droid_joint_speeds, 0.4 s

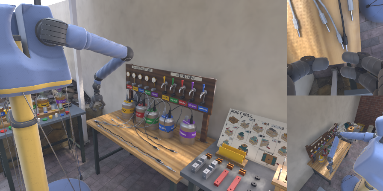R joints 78 -7 -126 94 -49 -19 17, 515 247 130, 5 13 -99, -99 16 -3, 22, tips 0 -23 158, 15 22 160, -15 21 160. Torso joints 938. Base. Camera -210 -1355 845, 61 73 -31, 77 -63 2

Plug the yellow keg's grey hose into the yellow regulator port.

[-0.27, 0.10, -0.03, -0.25, 0.26, 0.09, -1.28, 0.86, 0.000, 0.000, 0.000, 0.000, 0.000, 0.000, 0.000, 0.000, 0.000, -0.002, 0.000, 0.000, 0.000]
